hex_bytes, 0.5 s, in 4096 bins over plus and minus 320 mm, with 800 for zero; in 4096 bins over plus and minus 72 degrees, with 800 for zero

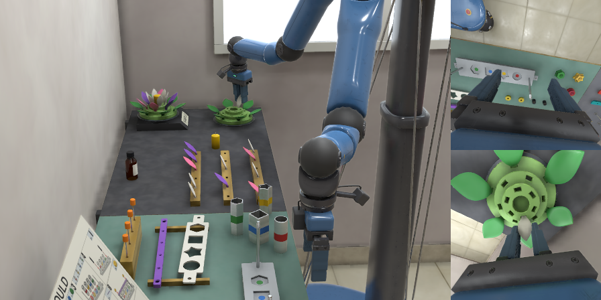R 52 826 2399, 7 99 8, -72 -1 69, 25. L 167 701 1050, 0 100 0, 2 0 -100, 94. Base. Camera 1729, -1 40 92, 100 1 0

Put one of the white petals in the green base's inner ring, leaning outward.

7F38027E38058167FFADD800800800800800800000800800800
